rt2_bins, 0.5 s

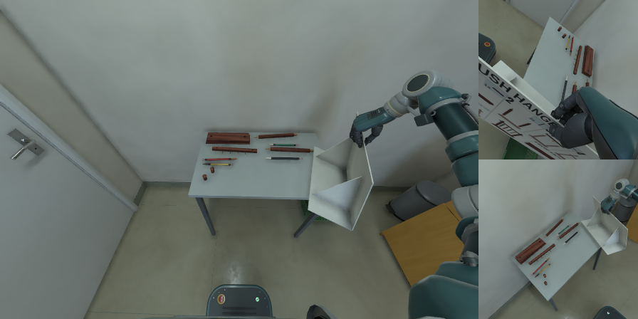R 576 -460 330, -1 -30 -95, 32 90 -29, 0, tips 16 37 124, 26 49 125, 4 50 125, -13 49 121, -28 50 108. Base. Camera 132 -6 744, 66 1 -76, 1 -100 0

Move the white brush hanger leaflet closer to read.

0 126 115 106 127 127 150 255 128 128 128 128 128 128 128 128 128 128 128 128 128 128 128 128 128 128
